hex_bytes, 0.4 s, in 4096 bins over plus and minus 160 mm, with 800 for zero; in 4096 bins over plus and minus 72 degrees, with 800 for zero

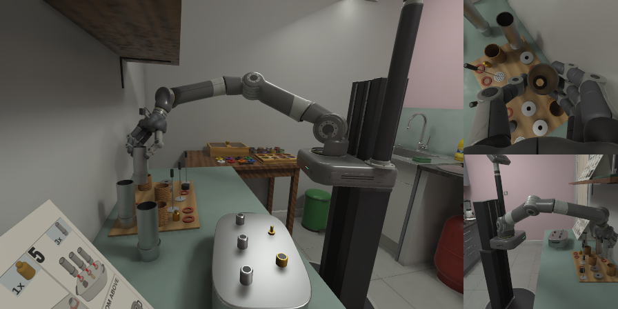R -357 214 845, -24 79 -57, -93 0 38, 46, tips 0 -33 176, 30 27 177, 0 36 179, -30 27 177. Base. Camera 419, 1 24 97, 100 -4 0

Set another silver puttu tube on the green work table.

66C5BD4FA800800800CB3800800800800800800800800800800800800800800800
